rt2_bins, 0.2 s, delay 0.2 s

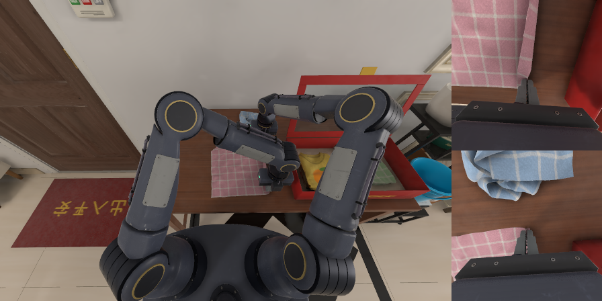R 551 -161 20, 4 0 -100, 1 -100 0, 2. L 313 -172 22, 0 0 -100, 1 -100 0, 2. Base. Head 0 54. Camera 46 -1 650, 58 0 -81, 0 -100 0

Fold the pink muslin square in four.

0 128 127 128 128 128 128 251 128 128 128 128 128 128 255 128 128 128 128 128
